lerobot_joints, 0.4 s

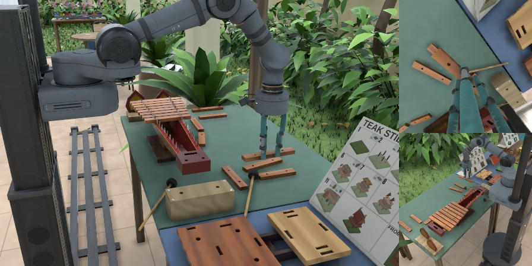R joints 49 -49 61 80 -12 44 -12, 607 -123 124, 1 -1 -100, 1 -100 1, 41. Torso joints 856. Base. Camera 82 -1052 614, 28 88 -38, 95 -30 0
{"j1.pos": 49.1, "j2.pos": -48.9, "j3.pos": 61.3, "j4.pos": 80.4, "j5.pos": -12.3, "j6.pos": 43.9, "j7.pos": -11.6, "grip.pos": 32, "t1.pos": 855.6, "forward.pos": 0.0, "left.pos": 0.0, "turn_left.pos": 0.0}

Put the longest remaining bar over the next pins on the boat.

{"j1.pos": 50.5, "j2.pos": -61.5, "j3.pos": 50.6, "j4.pos": 95.7, "j5.pos": -10.5, "j6.pos": 39.2, "j7.pos": 0.5, "grip.pos": 23, "t1.pos": 855.6, "forward.pos": 0.0, "left.pos": 0.2, "turn_left.pos": 0.0}
